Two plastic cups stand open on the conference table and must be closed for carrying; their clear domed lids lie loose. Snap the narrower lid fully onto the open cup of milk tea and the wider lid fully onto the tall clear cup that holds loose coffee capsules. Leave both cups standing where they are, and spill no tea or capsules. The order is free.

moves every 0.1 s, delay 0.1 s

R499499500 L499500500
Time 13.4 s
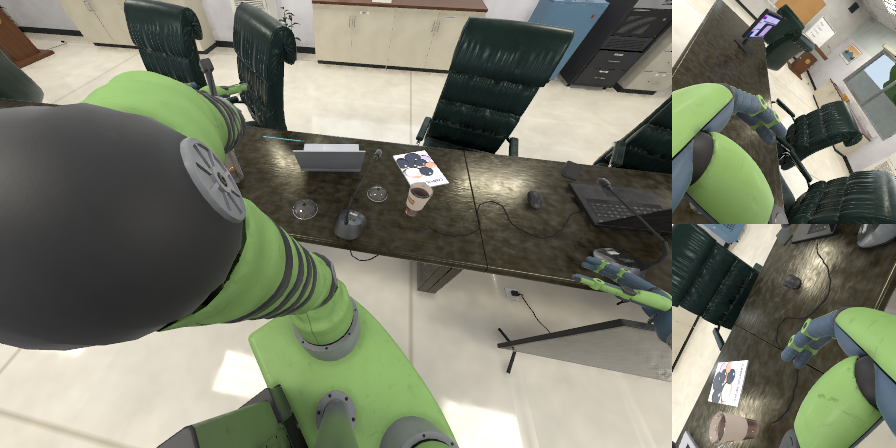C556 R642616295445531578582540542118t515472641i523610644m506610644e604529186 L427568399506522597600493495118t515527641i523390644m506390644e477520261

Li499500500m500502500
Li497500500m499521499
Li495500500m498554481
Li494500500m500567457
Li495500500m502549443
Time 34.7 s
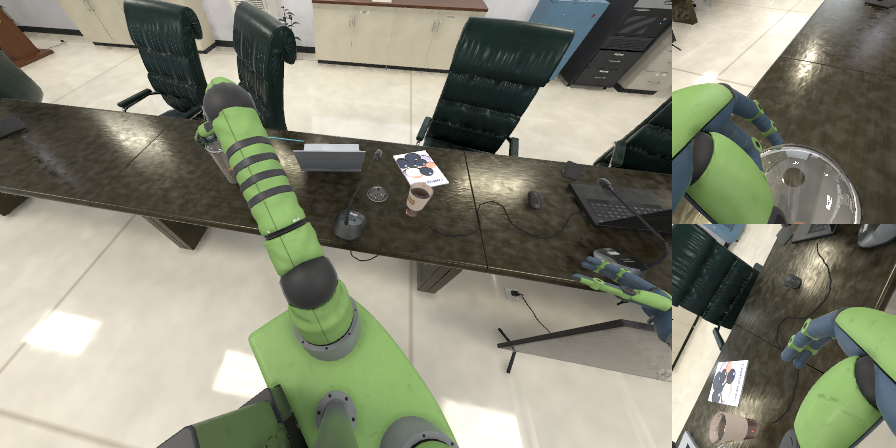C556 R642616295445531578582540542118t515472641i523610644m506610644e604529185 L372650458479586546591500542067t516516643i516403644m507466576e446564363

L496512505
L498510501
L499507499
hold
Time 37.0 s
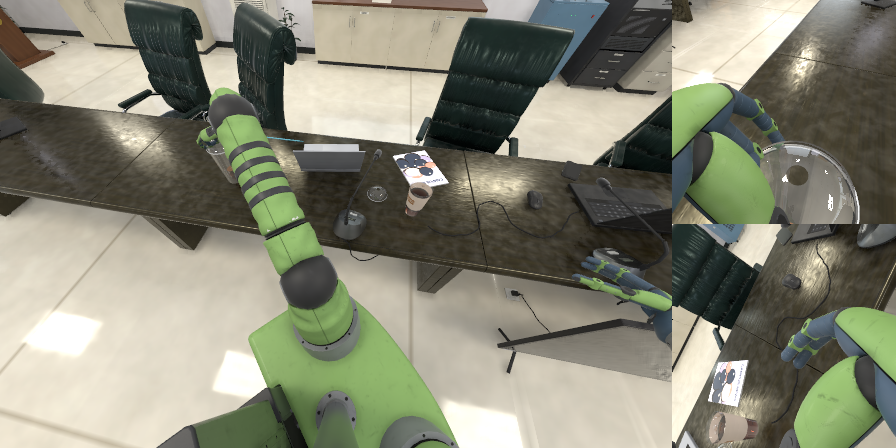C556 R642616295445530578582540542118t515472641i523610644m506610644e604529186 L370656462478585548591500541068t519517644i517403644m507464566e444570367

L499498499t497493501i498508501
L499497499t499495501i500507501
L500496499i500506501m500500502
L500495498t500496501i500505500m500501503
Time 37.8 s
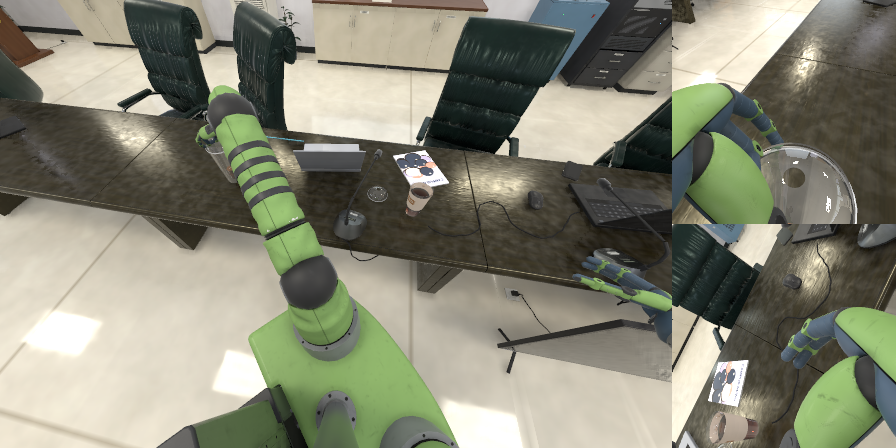C556 R642616295445531578582540542118t515472641i523610644m506610644e604529185 L370654461479586546591500542069t516518643i515402644m507465570e444569366

hold
Lt501497500m500500502
hold
Lm500500501
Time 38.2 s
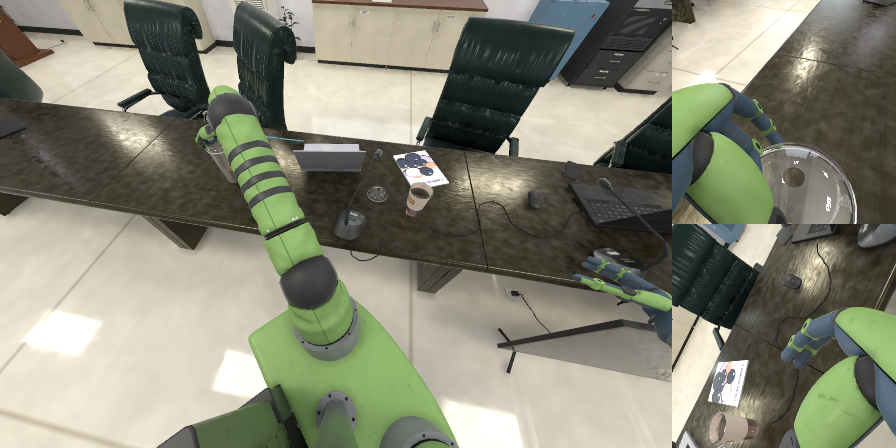C556 R642616295445531578582540542118t515472641i523610644m506610644e604529185 L370654461479586546591500542069t516517643i515402644m507466573e445569366

hold
Lm500500501
L500500499
L500502499i500503501
Lt500499500i500502500
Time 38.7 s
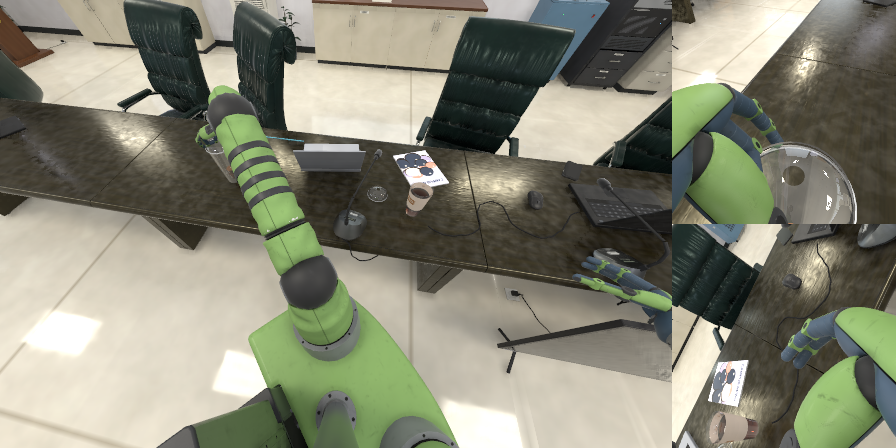C556 R642616295445531578582540542118t515472641i523610644m506610644e604529185 L370655461479586546591500542068t517517643i515401644m507466575e445570366

Lt500501500i500501500m500500499
Li500499500
Lt500502500i500498500
Lt500502500i500497500
Lt500504500i500496500
Lt500507499i500492500m500500503
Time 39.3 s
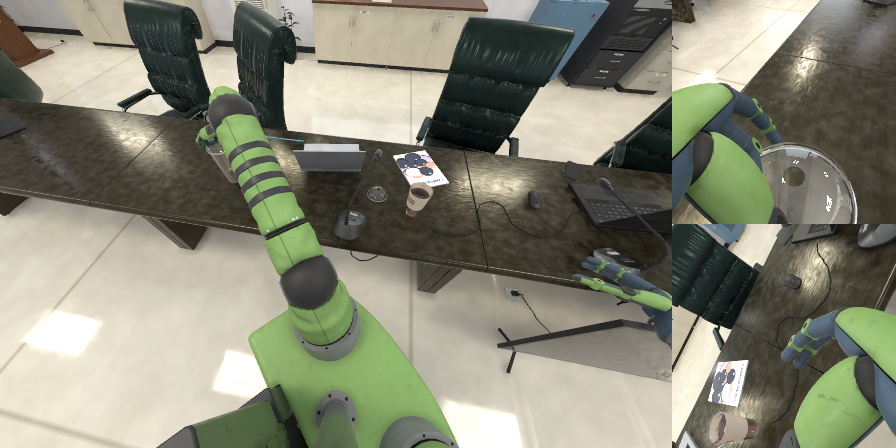C556 R642616295445531578582540542118t515472641i523610644m506610644e604529185 L370655461479586546591500542072t517519643i515398644m507466574e444570366

Lt499507498i500492500m500500505
Li500495500m500500505
Lm500500503
Lm500500502
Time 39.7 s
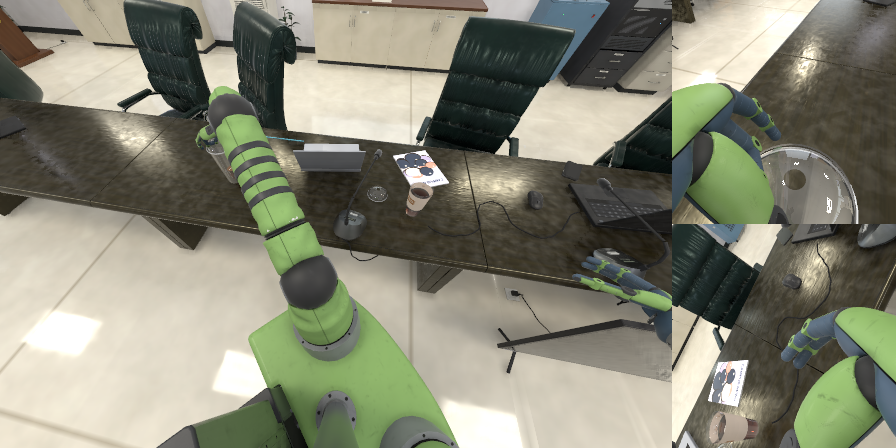C556 R642616295445531578582540542118t515472641i523610644m506610644e604529185 L370655461479586546591500542084t516527641i515390644m507466579e444570366

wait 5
L500497498
L500496498
L500492499
L500488499
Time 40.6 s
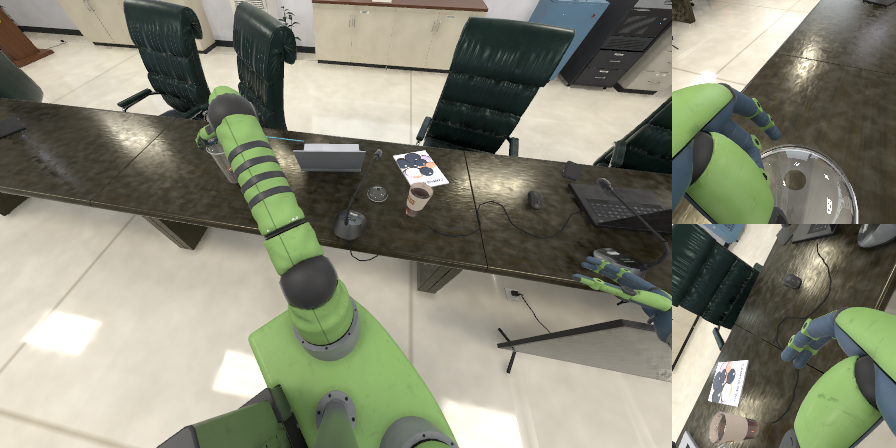C556 R642616295445531578582540542118t515472641i523610644m506610644e604529185 L370655461479586546591500542085t516527641i515389644m507466581e445570366

L504482497
L511477493
L524475488500501500500
L536476483500502500500
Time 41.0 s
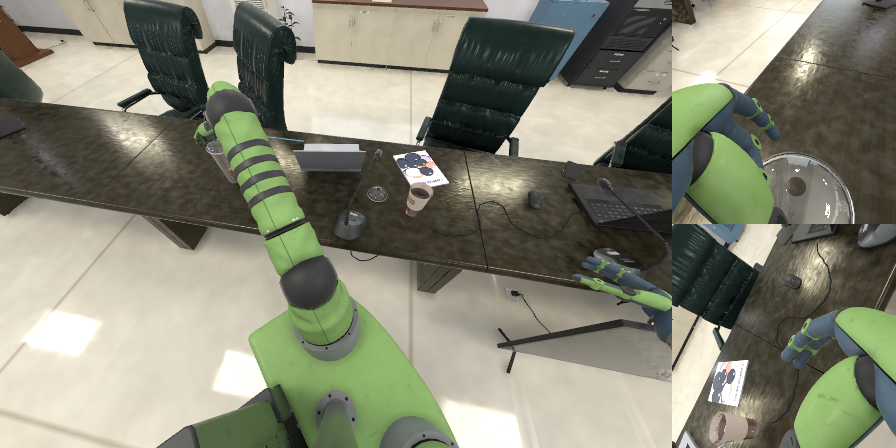C556 R643619296445531578582540542118t515472641i523610644m506610644e606533187 L373653462479586546591500542085t516527641i515389644m507466581e447570366

L547480478500504500500
L553484475499505500500
L556488473499506499500
L557490474499506499500
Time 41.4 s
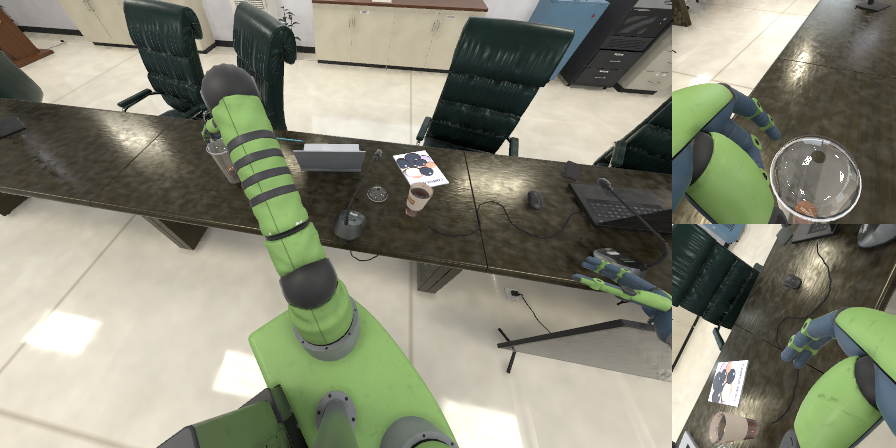C556 R642616295445531578582540542118t515472641i523610644m506610644e604529185 L387642454480586547593501538085t516527641i515389644m507466581e453551357

L558491473500507499500
L558492473499507500500
L558493473499507500500
L558495474499507500500
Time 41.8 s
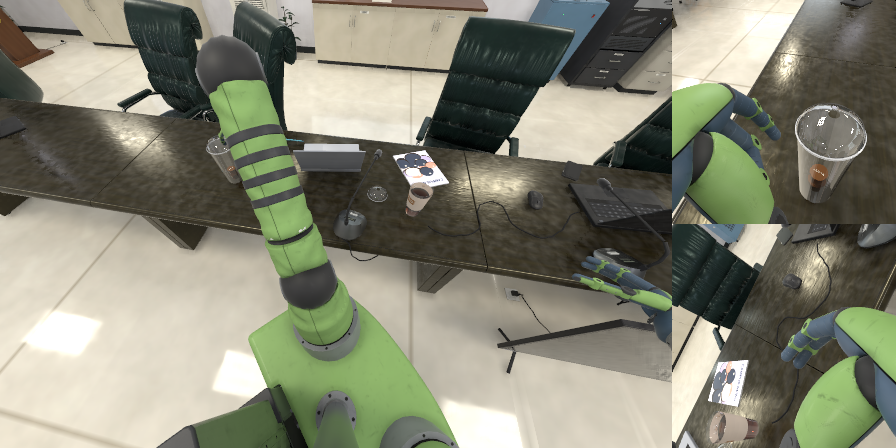C556 R642616295445531578582540542118t515472641i523610644m506610644e604529185 L409639445485586549596500530085t516527641i515389644m507466581e461539347

L558495474500508499500
L558496473500508499500
L558496473499508499500
L558497474499508500500
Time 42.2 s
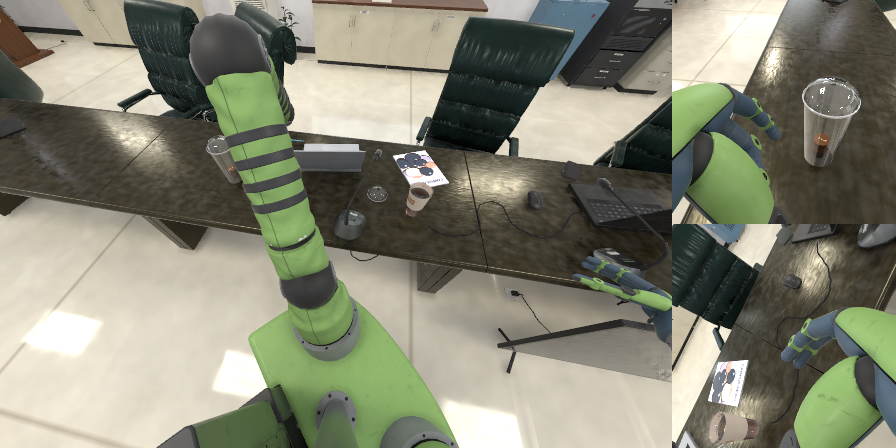C556 R642616295445531578582540542118t515472641i523610644m506610644e604529185 L431637435489586550598500520085t516527641i515389644m507466581e466531337

L558497474499508500500
L558497474499509500500
L557497474499509499500
L557499475500509499500
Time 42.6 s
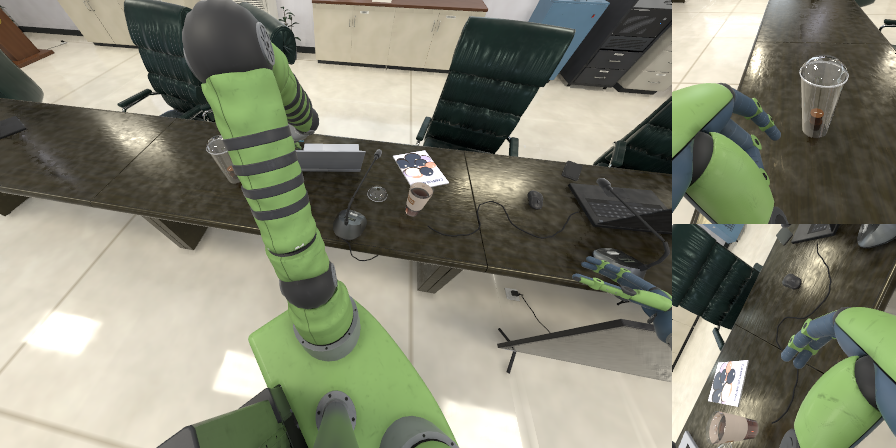C556 R642616295445531578582540542118t515472641i523610644m506610644e604529185 L453637426494587550600501510085t516527641i515389644m507466581e469526330

L558500475500508499500
L558501475499508500500
L559501475499509500500
L558502475499509500500
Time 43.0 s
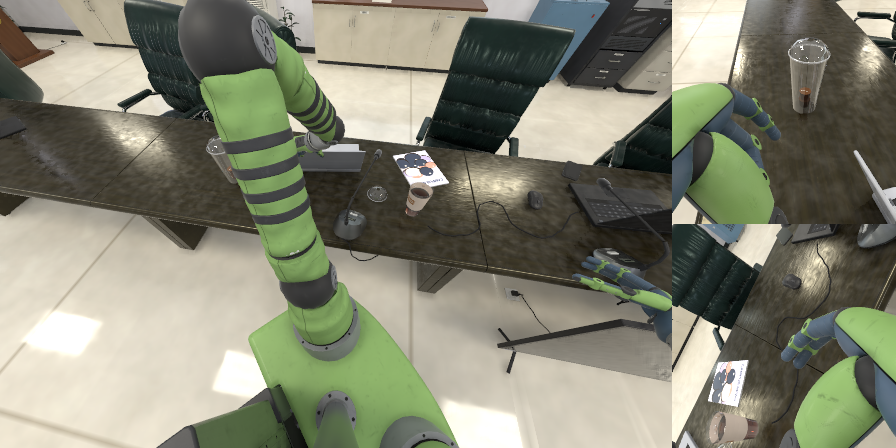C556 R642616295445531578582540542118t515472641i523610644m506610644e604529185 L475637417500587550600501499085t516527641i515389644m507466581e471524326

L558502475500509499500
L558503476500508499500
L558505476500508499500
L558507476499508500500
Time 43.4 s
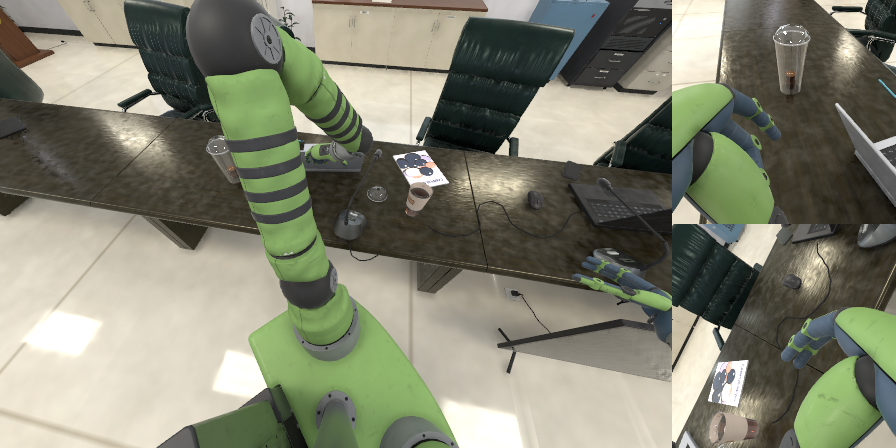C556 R642616295445531578582540542118t515472641i523610644m506610644e604529185 L497637409506587550599500488085t516527641i515389644m507466581e473524327

L558508476499509500500
L558509477499509500500e516512527
L557512478500508500500
L556516479500507499500
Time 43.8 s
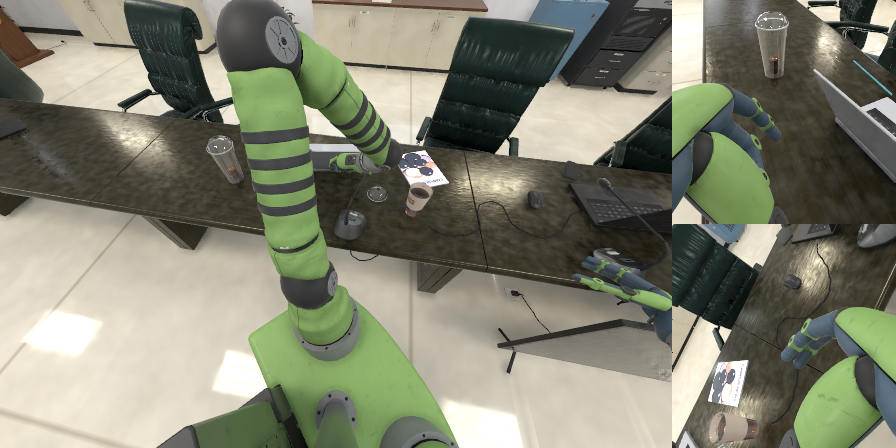C556 R642616295445531578582540542118t515472641i523610644m506610644e604529185 L519640400511587548597501477085t516527641i515389644m507466581e479527334

L556521481500507499500
L554527483500508499500
L549535488499508500500
L544542495499507500500
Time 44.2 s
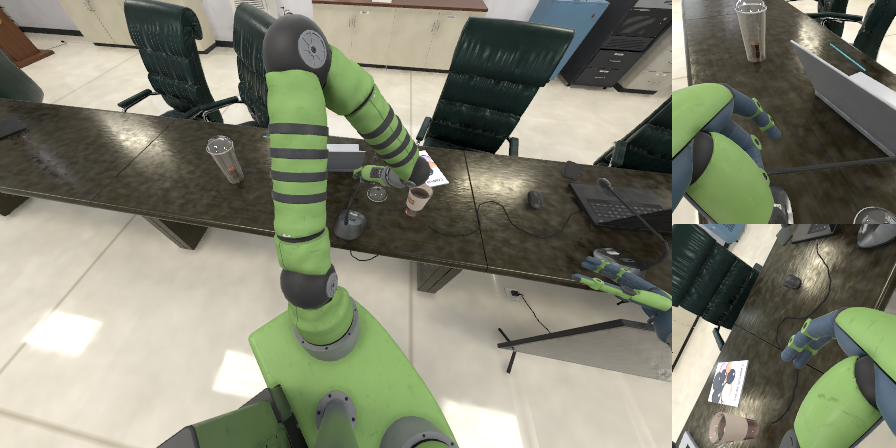C556 R642616295445531578582540542118t515472641i523610644m506610644e603529185 L540648393515587547595500469085t516527641i515389644m507466581e489535348

L535548506500506500500e535543541
L526551518500506499500t499496502i500501500
L517550530500505499500t499494502i500505500
L512546539i500505500
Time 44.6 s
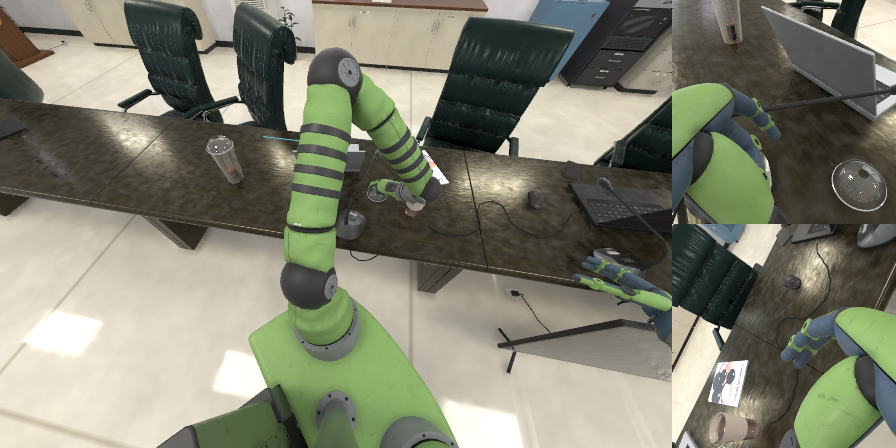C556 R641616295445531578582540542118t515472641i523610644m506610644e603529185 L554665394519587545592501461084t515527641i515390644m507466581e502550363

L508542545t500498501i500505500
L505538549t500497501i500502501m500500499
L503533549t501500500i500502500m500500501
L502528547t500501500m500500501e502532517
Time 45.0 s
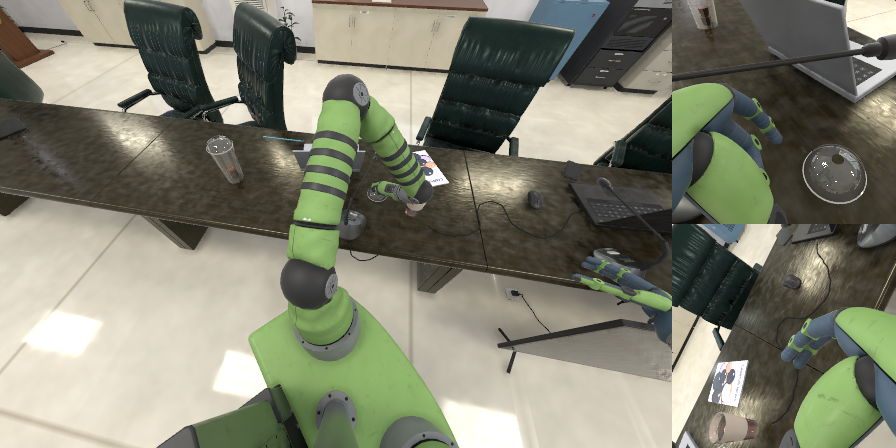C556 R641616295445531578582540542118t515472641i523610644m506610644e603529185 L558682410520588544591500459076t515521643i515396644m507466580e508564372

L502522541t500502499
L501517534
L501509521
L500503510
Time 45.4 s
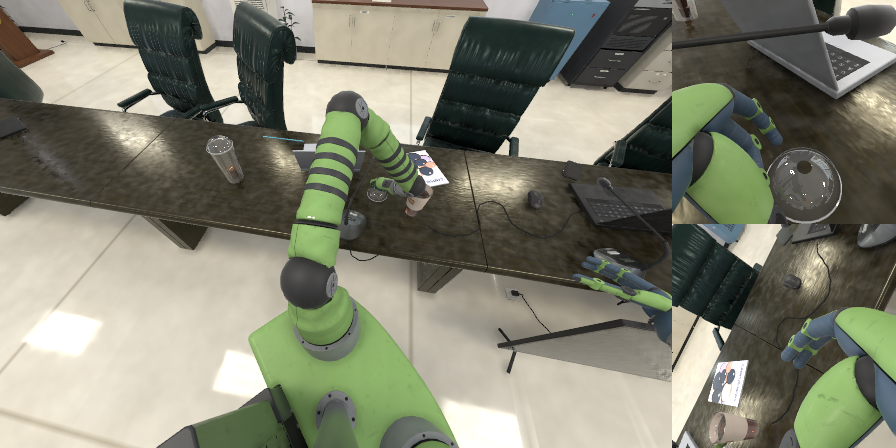C556 R641616295445531578582540542118t515472641i523610644m506610644e603529185 L560691425520588544591500459075t515522643i515397644m506466581e509574377

hold
L499499500
hold
hold
hold
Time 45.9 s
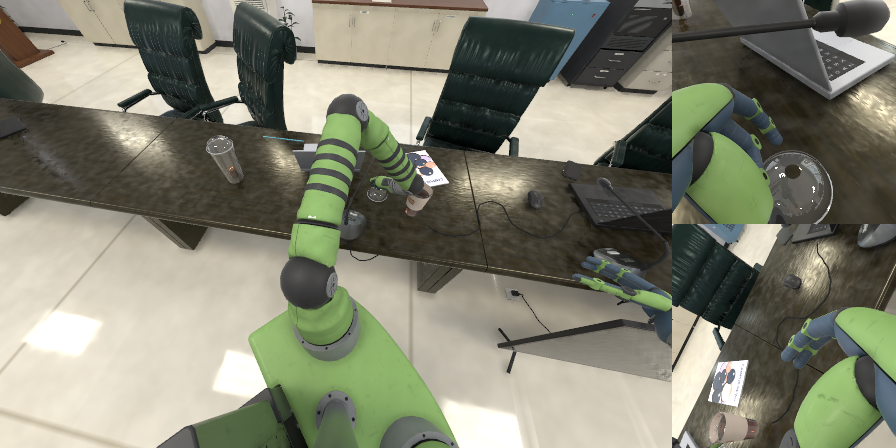C556 R641616295445531578582540542118t515472641i523610644m506610644e603529185 L560692428520587544591500458076t515522643i515397644m506466581e509576378

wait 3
L493502505500501500500t500495500i500504500
L487507510500502500500t500494500i500505500
L483514514500503500500t500494500i500505500
L484519513501504500500t500497501m500500499
L489522509t500497501i500504501m500500497
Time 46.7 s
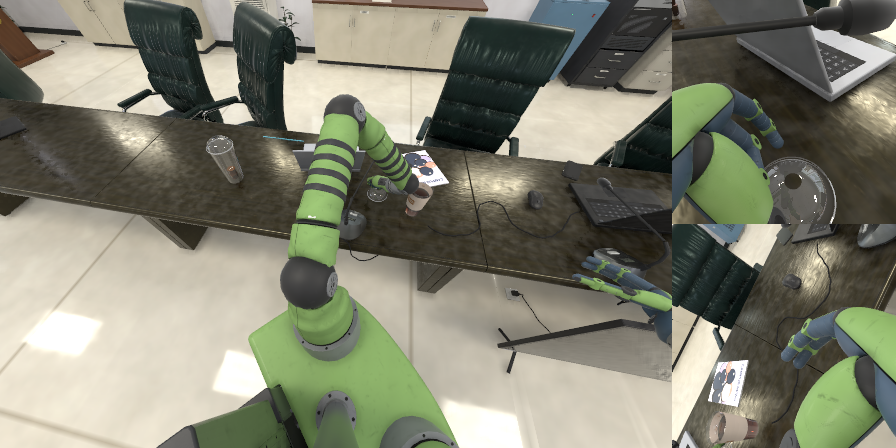C556 R641616295445531578582540542118t515472641i523610644m506610644e603529185 L556695431521587544590500457067t515516643i515402644m506466581e507577379

L493522505500502500500t500499500i500501500m500501500
L498518501m500500501
L499513500
L500507499
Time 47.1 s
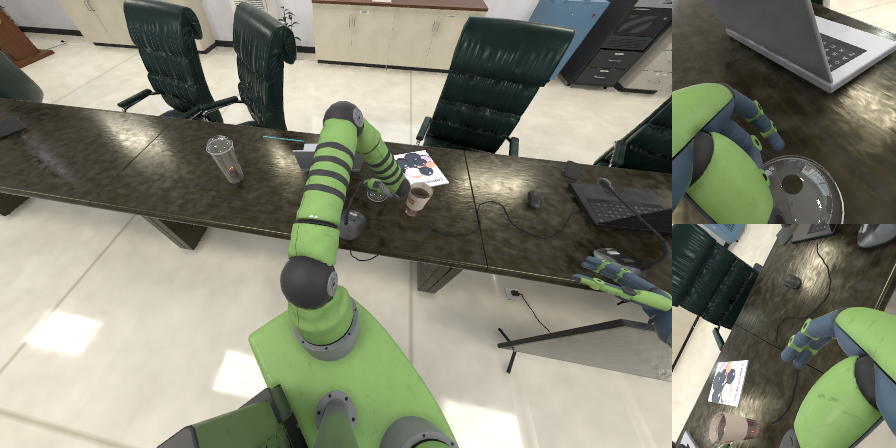C556 R641616295445531578582540542118t515472641i523610644m506610644e603529185 L553703434522587543589500454064t516514643i515404644m507467581e507582381

hold
hold
Lt500500502i500503500
Lt500497501i500505500
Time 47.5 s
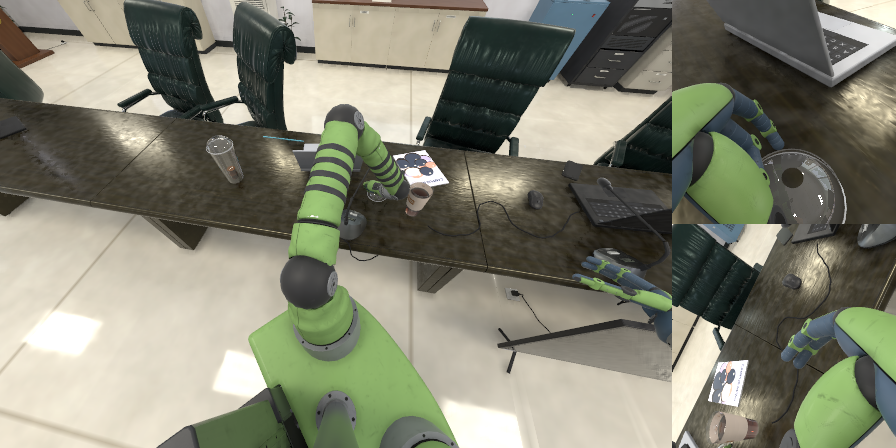C556 R641616295445531578582540542118t515472641i523610644m506610644e603529185 L553705434522587543589500454064t516514643i515403644m506466581e507583381

Lt500495499i500505500
Li500505500
Li500505500
Lt500497498i500505500
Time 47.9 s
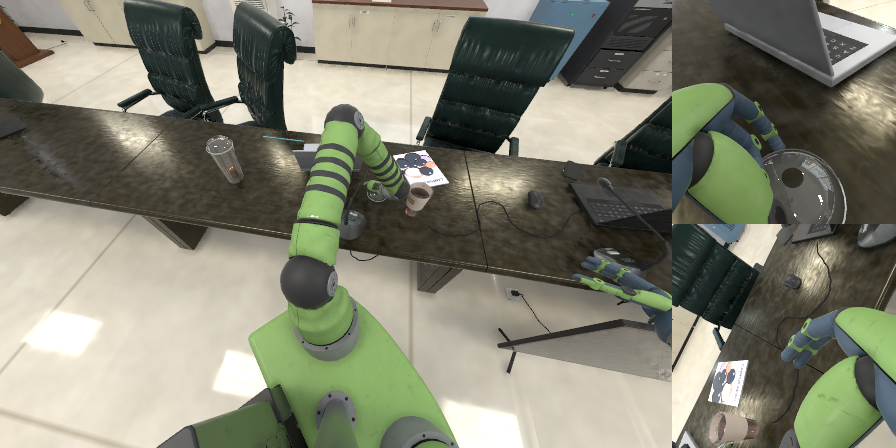C556 R641616295445531578582540542118t515472641i523610644m506610644e603529185 L553705434522587543589500454060t515513646i515410644m506466581e507583381

Lt500495499i500505500
Lt500498502i500503500m500500499
Lm500500497
Lm500500496
hold
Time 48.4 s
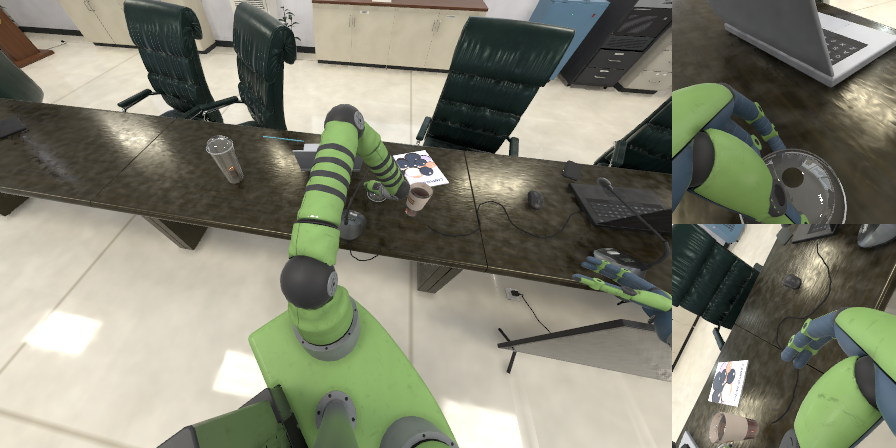C556 R641616295445531578582540542118t515472641i523610644m506610644e603529185 L553705434522587543589500454058t515512644i515411644m506466580e507583381

hold
L500493498
L500485496e495491498
L503477490501503500500
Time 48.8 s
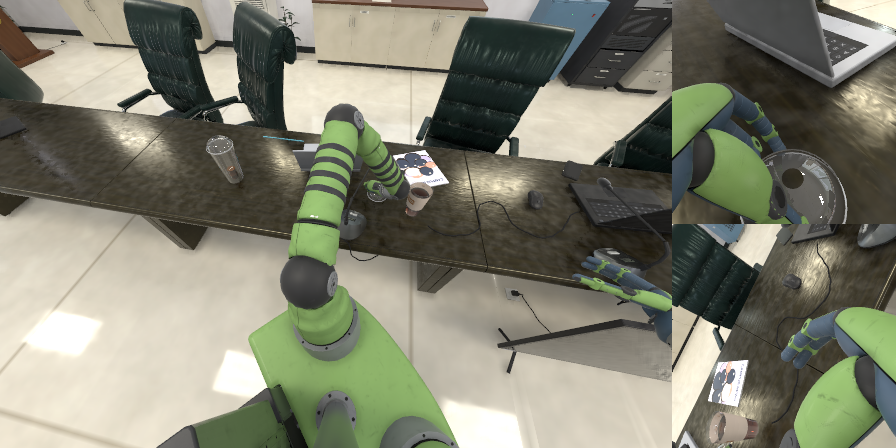C556 R641616295445531578582540542118t515472641i523610644m506610644e603529185 L553704433522587543589500454058t515512644i515411644m507466577e507583381

L505473483500505500500
L509472471500508500500
L510472462500509500500m500500499
L510471454500512500500
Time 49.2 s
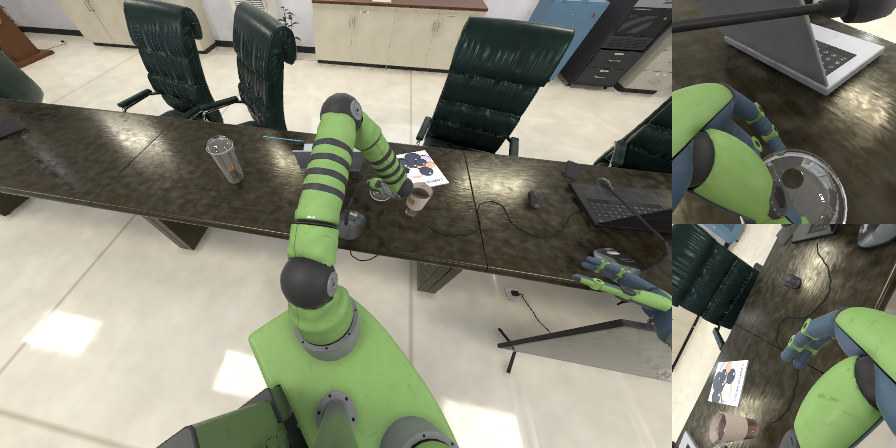C556 R641616295445531578582540542118t515472641i523610644m506610644e603529185 L556695426525587542585500448058t515512644i515411644m507466577e505575378

L508468451500513500500e493468484
L506463452500515500500
L503459455500514500500
L503454460500515500500
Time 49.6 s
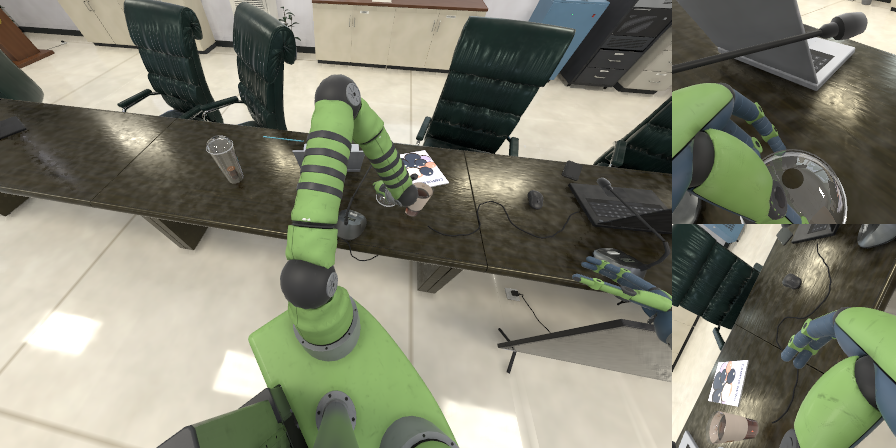C556 R641616295445531578581540542118t515472641i523610644m506610644e603529185 L559683409532587537575500434058t515512644i515411644m507466576e503563373

L504452463499514500500
L513453469499514500500
L523457474500512500500
L531467483500510500500e499485485
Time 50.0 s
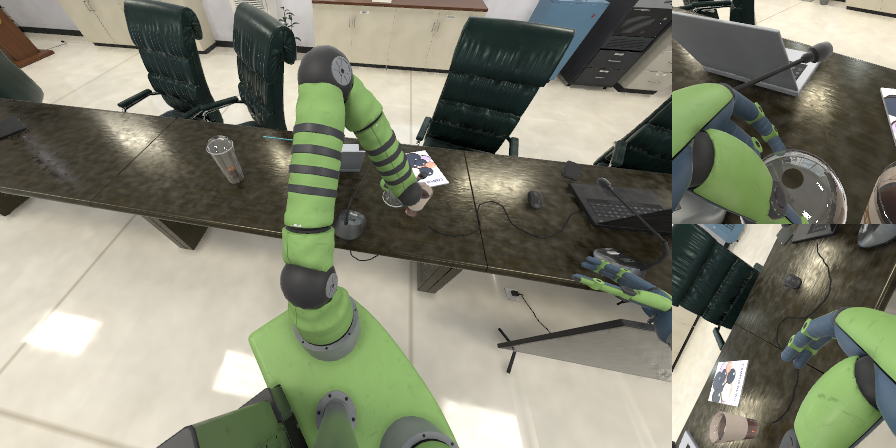C556 R641616295445531578582540542118t515472641i523610644m506610644e603529185 L563666396538587531562500422058t515512644i515411644m507466576e497547361

L534476489500507500500
L531486495
L526491497
L516496499
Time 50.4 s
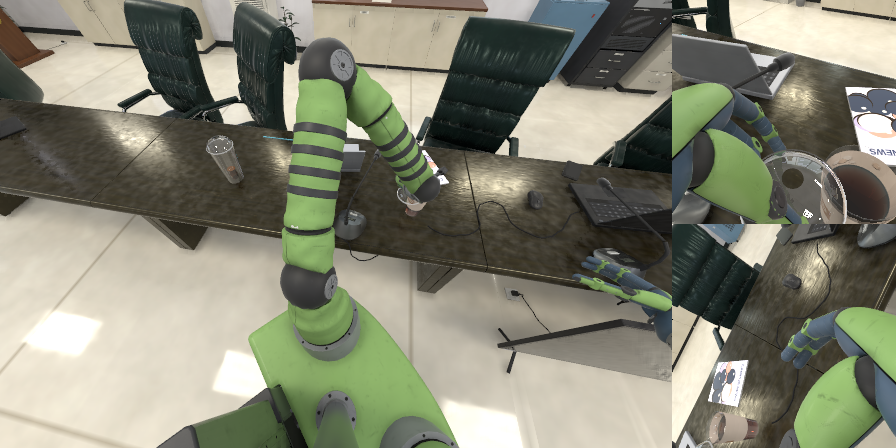C556 R641616295445531578582540542118t515472641i523610644m506610644e603529185 L575658392540587527556500417058t515512644i515411644m507466576e498543357

hold
hold
hold
L504499505
L509499511
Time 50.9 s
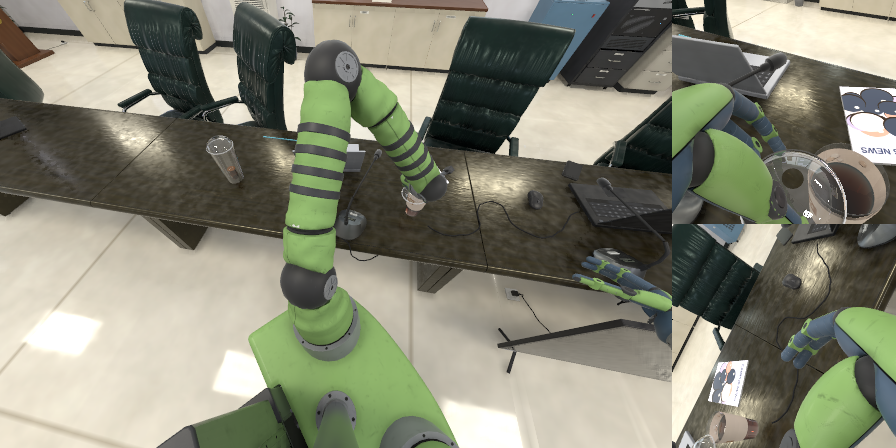C556 R641616295445531578582540542118t515472641i523610644m506610644e603529185 L578657392541587527556500417058t515512644i515411644m507466576e501544358

L514500517
L516501520
L519501523500501500500
L520503523499501501500
